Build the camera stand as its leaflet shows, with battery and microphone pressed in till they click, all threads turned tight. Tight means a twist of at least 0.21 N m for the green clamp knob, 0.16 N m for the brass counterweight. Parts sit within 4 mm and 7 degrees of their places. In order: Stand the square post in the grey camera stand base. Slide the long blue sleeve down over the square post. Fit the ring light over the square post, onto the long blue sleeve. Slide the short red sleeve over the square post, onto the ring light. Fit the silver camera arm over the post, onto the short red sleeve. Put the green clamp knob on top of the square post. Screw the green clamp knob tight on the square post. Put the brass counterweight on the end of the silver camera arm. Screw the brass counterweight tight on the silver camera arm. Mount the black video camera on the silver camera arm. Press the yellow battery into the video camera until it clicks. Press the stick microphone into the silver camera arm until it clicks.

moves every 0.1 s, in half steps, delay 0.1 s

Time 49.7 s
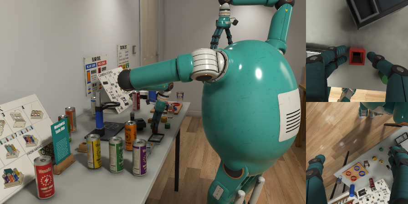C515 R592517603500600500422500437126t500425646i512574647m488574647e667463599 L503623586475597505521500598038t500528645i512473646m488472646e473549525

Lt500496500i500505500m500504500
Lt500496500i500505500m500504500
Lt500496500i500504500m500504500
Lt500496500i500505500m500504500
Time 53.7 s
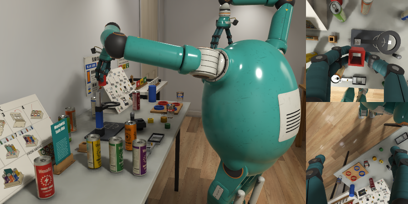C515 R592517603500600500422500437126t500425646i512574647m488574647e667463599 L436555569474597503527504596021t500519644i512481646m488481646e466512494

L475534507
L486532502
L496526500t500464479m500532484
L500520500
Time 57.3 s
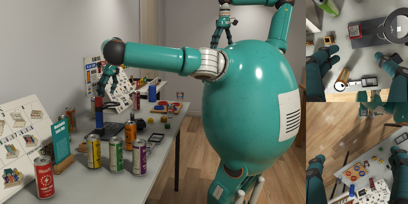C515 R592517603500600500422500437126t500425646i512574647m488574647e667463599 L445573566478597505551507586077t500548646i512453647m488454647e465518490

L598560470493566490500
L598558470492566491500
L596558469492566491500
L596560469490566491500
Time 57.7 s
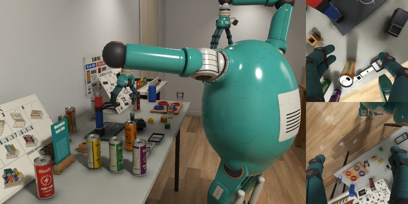C515 R592517603500600500422500437126t500425646i512574647m488574647e667463599 L467585559489599509586506550087t500553646i512448647m488449647e466519481

L596560471489566494500
L599560472489566494500
L597558473489566494500e494526522
L587560475489560496500
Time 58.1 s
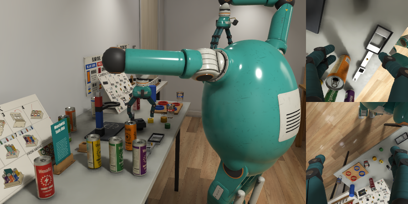C515 R592517603500600500422500437126t500425646i512574647m488574647e667463599 L488598553497600504600503503087t500553646i512448647m488448647e465524481

L567564479492546497500
L544564485494528496500
L519552494497514499500
L506536499
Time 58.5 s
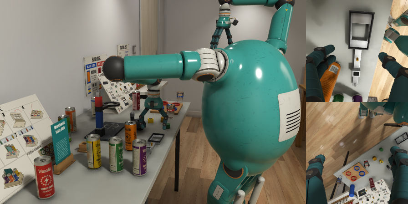C515 R592517603500600500422500437126t500425646i512574647m488574647e667463599 L501611549500600499596500473087t500553646i512448647m488448647e464532487

L502516499
L500504500
hold
hold
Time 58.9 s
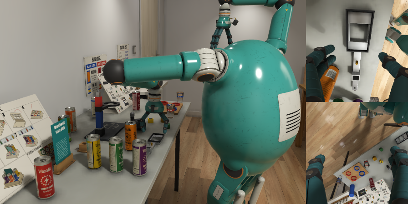C515 R592517603500600500422500437126t500425646i512574647m488574647e667463599 L501614549499600500596501472087t500553646i512448647m488448647e464535488

L502520504501500497500t500493500i500505500m500505500
L504538505
L503548503m500505500
L502546504t500498500i500505500m500505500
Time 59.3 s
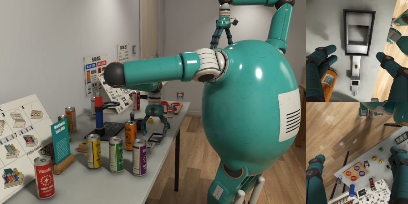C515 R592517603500600500422500437126t500425646i512574647m488574647e667463599 L501620549500600500596500472078t500547646i512452647m488452647e465538488

L503542501i500505500m500505500
L502532499i500505500m500505500
L500518500t500498500i500505500m500505500
Lt500497500i500505500m500505500
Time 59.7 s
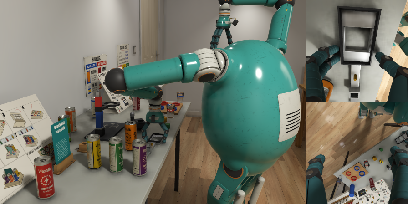C515 R592517603500600500422500437126t500425646i512574647m488574647e667463599 L502628550500600500596499472072t500546646i512457647m488457647e465543490

Lt500497500i500505500m500505500
Lt500496500i500505500m500505500
Lt500495500i500505500m500505500
Lt500495500i500505500m500499500
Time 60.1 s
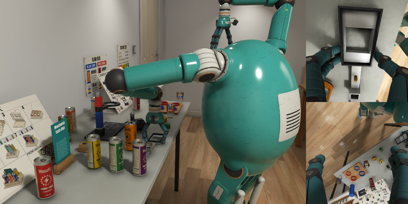C515 R592517603500600500422500437126t500425646i512574647m488574647e667463599 L502628550500600500596500472063t500542646i512462647m488462647e465544490

Lt500495500i500505500m500499500
Lt500493499i500505499m500506499
Lt500476494i500518496m500520496
Lt500462487i500530491m500531492
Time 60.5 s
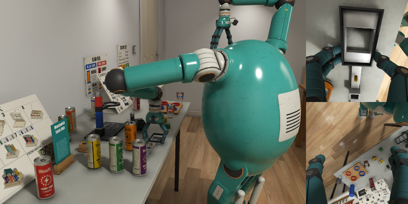C515 R592517603500600500422500437126t500425646i512574647m488574647e667463599 L502628550500600500596500472058t500539646i512464647m488464646e465544490

L500500500500502500500t500457483i500534489m500533490
Lt500457483i500536488m500535489
hold
hold
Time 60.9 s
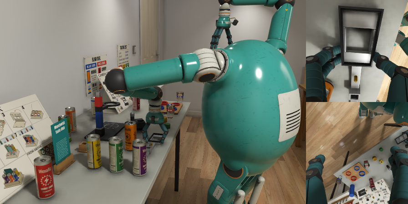C515 R592517603500600500422500437126t500425646i512574647m488574647e667463599 L502628550500600500596500472055t500537645i512465646m488465646e465544490

L500474500
L500446500
L501420502e493448494
L500404500e495440493
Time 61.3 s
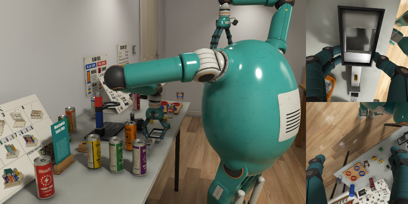C515 R592517603500600500422500437126t500425646i512574647m488574647e667463599 L502621550500600500596500471055t500537645i512465646m488465646e465541489

L495390504e497434493
L487384510e501434493
L464396529e503444503
L443410549498500501500e502458514
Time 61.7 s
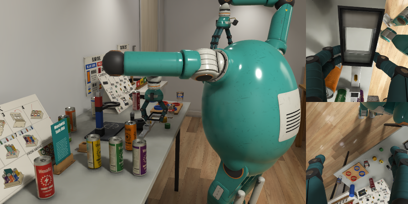C515 R592517603500600500422500437126t500425646i512574647m488574647e667463599 L500597551500600500596500471055t500537645i512465646m488465646e464527487

L427428562e499474529
L417438569e499484538
L413444571e500488546
L416444572499498503500
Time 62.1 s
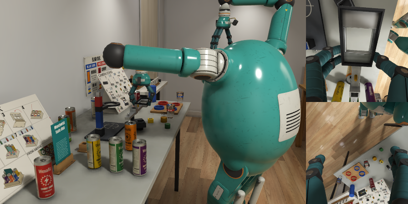C515 R592517603500600500422500437126t500425646i512574647m488574647e667463599 L483583565500600499596499471055t500537645i512465646m488465646e464520492

L416446572
L415448570
L413446571
L415446570499500503500
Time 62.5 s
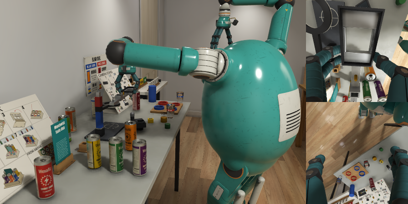C515 R592517603500600500422500437126t500425646i512574647m488574647e667463599 L465571580500600499596499472055t500537645i512465646m488465646e465519504

L422452562
L434458553
L450468541
L466478528
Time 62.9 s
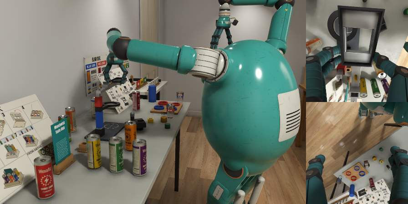C515 R592517603500600501422501437126t500425646i512574647m488574647e667463599 L449561593500600498596499472055t500537645i512465646m488465646e469516521

L481490512
hold
L500498500499500503500
hold
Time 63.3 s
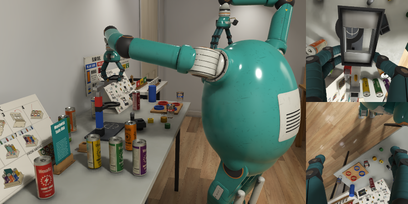C515 R592517603500600500422500437126t500425646i512574647m488574647e667463599 L446559595500600499596500472055t500537645i512465646m488465646e472514527

L496500502
L481506511494498502500
L464514518493498503500
L467524519493498503500
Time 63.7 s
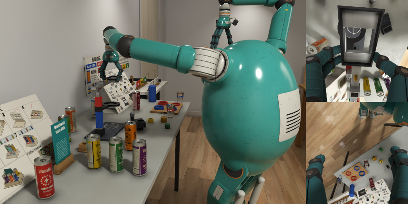C515 R592517603500600501422500437126t500425646i512574647m488574647e667463599 L443560596498600496596501473055t500537645i512465646m488465646e473514530

L474532511494498502500
L487532506
L496526500
L499520498
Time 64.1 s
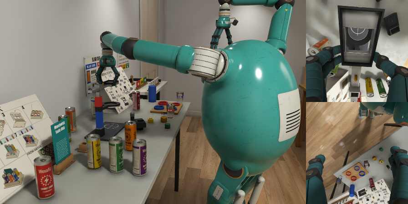C515 R592517603500600500422500437126t500425646i512574647m488574647e667463599 L439567598498600493596501474055t500537645i512465646m488465646e477517538

L500516500
L500508500
hold
hold
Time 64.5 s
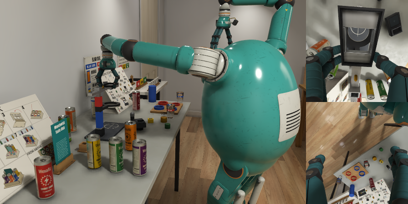C515 R592517603500600500422500437126t500425646i512574647m488574647e667463599 L439570598497600493596501474055t500537645i512465646m488465646e477519537

L500512500
L500524500
L500526500
L500518500
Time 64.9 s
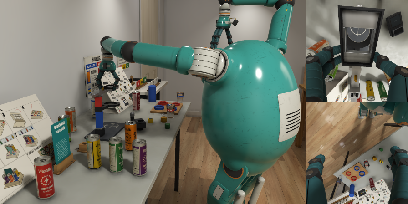C515 R592517603500600500422500437126t500425646i512574647m488574647e667463599 L439573598497600493596501474055t500537645i512465646m488465646e476520537

hold
hold
hold
L500504500
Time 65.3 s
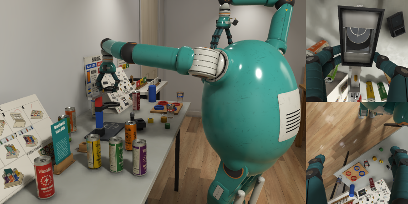C515 R592517603500600500422500437126t500425646i512574647m488574647e667463599 L439575598497600493596501474055t500537645i512465646m488465646e476521537

L500506500
L500504500
hold
L500500500
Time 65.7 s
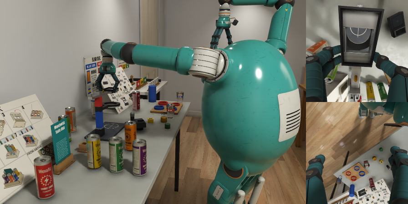C515 R592517603500600500422500437126t500425646i512574647m488574647e667463599 L439576598497600493596501474055t500537645i512465646m488465646e476522537

hold
L500500500t500467490i500528493m500527493
Lt500488498i500510499m500510499
L500498500t500501500i500499500m500499500
